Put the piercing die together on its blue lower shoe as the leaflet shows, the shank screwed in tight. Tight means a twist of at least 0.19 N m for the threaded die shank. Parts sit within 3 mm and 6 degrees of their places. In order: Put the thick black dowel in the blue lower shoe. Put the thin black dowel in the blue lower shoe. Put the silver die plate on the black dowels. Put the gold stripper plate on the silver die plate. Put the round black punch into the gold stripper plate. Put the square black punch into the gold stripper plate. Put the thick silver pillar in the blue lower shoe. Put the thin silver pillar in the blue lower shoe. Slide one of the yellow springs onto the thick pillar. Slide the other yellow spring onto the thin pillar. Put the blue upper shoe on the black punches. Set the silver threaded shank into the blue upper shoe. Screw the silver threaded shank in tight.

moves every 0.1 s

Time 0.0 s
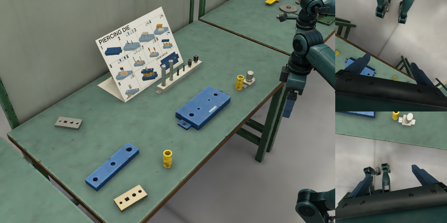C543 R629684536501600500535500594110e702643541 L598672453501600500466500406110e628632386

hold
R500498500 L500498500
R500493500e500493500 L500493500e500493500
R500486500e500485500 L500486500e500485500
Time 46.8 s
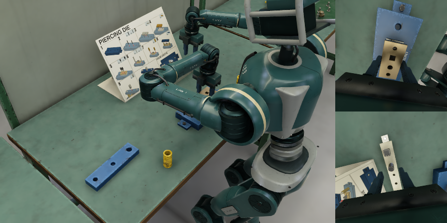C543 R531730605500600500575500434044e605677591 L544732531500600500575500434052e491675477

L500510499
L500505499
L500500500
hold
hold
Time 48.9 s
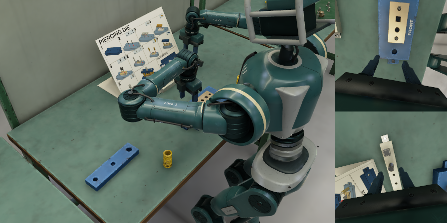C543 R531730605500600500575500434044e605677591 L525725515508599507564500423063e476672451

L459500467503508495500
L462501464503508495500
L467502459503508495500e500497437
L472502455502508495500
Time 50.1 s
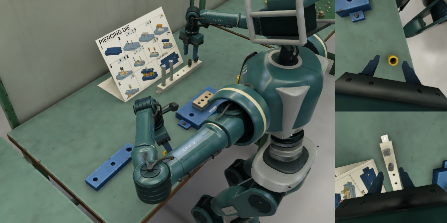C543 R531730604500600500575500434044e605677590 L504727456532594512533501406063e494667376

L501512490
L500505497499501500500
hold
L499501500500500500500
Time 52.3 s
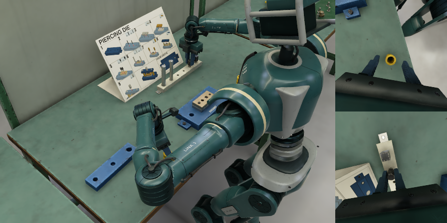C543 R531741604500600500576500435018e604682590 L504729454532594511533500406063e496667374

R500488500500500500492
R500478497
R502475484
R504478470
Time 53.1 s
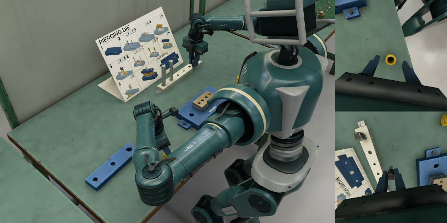C543 R534727580500600500576500435018e609678591 L504729454532594511533500406063e496667374

R507488451
R507488450
R507488450e489496498
R506488451
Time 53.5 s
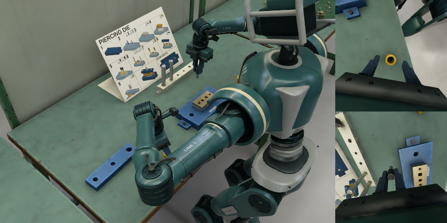C543 R537721559499600500576501435018e606677591 L504729454532594511533500406063e496667374

R507488451
R507488450e478491494
R507491451e476485493
R506495453e473490490
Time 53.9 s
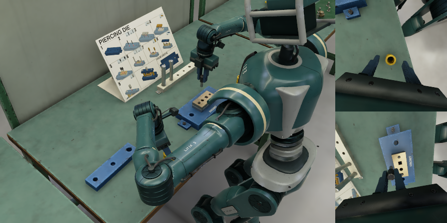C543 R540717540500600500576500435018e597674588 L504729454532594511533500406063e496667374

R505503463
R504510476
R502509488
R500504495
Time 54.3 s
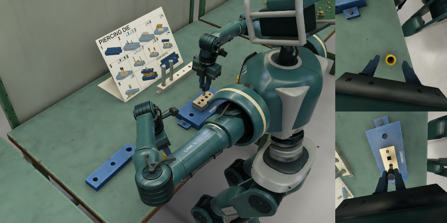C543 R542720529500600500576500434018e590675586 L504729454532594511533500406063e496667374

hold
R500500500
hold
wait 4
R498505500
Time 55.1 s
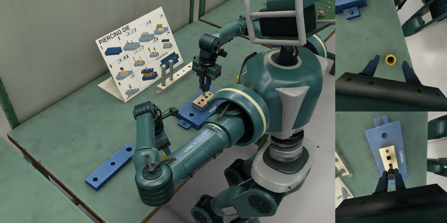C543 R542720528500600500576500435018e590675585 L504729454532594511533500406063e496667374

R497510500501500499500
R498512499
R499511500500500500500
R500511500
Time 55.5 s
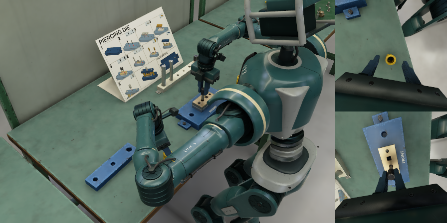C543 R541725528501600500576500435018e589677585 L504729454532594511533500406063e496667374

R500511500
R500513500
R500514500
R500509500
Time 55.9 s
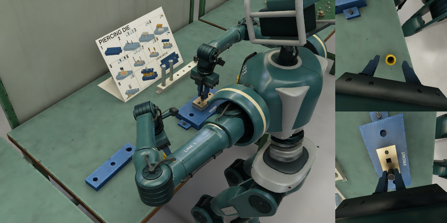C543 R541730528501600500576500435018e590680585 L504729454532594511533500406063e496667374

hold
hold
R499504500
R499508500
R500507500
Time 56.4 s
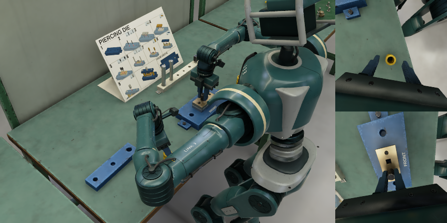C543 R541732528501600500576499435018e590681584 L504729454532594511533500406063e496667374

R500503500500500501523
hold
hold
hold
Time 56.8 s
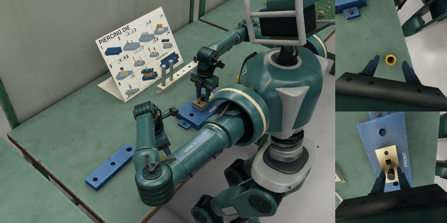C543 R541734528500600500576500435037e591682584 L504729454532594511533500406063e496667374

hold
hold
R500498500
R500488500
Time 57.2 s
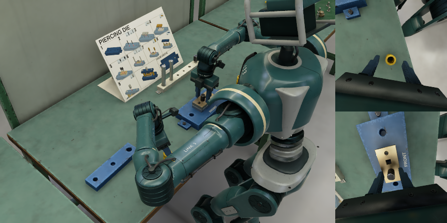C543 R541733528500600500576500435041e591682584 L504729454532594511533500406063e496667374

R499478502
R499474512
R500475524
R500484537
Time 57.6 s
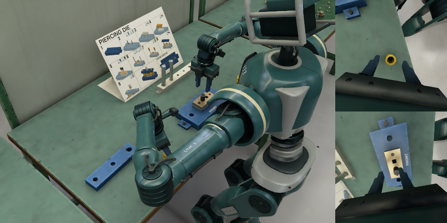C543 R540722535500600500576500435041e593676587 L504729454532594511533500406063e496667374

R499494547
R499500551
R499500551
R499500551
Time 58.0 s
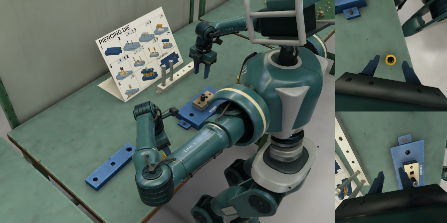C543 R540722554500600500576500435041e605675591 L504729454532594511533500406063e496667374

R499499551
R499499551
R499500551
R499500550
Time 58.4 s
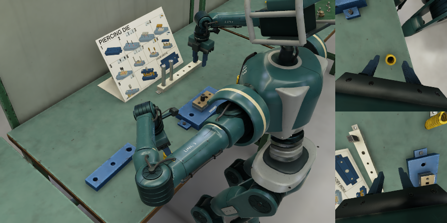C543 R540722579500600500576500435041e613673593 L504729454532594511533500406063e496667374

R499500550
R498499550
R498500550
R499506549
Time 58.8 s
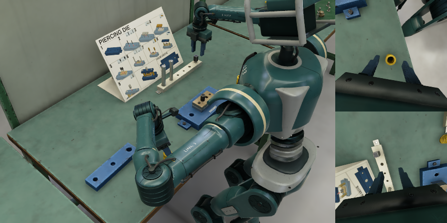C543 R539722601500600500576500435041e614672593 L504729454532594511533500406063e496667374

R499513545
R499518533
R499519520
R500513509
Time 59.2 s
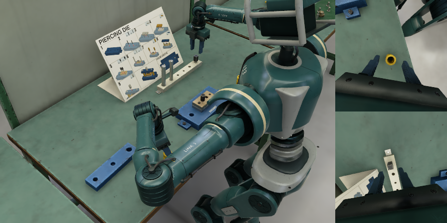C543 R539729614500600500576500435041e611674592 L504729454532594511533500406063e496667374

R500506503
hold
hold
hold
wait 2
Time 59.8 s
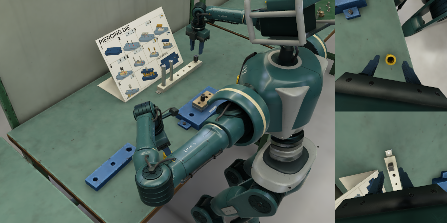C543 R539730614500600500576500435041e611675592 L504729454532594511533500406063e496667374

R500508500
R499516501
R499519501
R500518500
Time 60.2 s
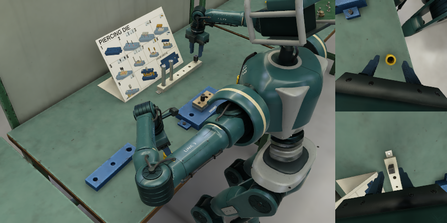C543 R538735614500600500576500435041e610677592 L504729454532594511533500406063e496667374

R500517500
R500515500
R500509500
hold
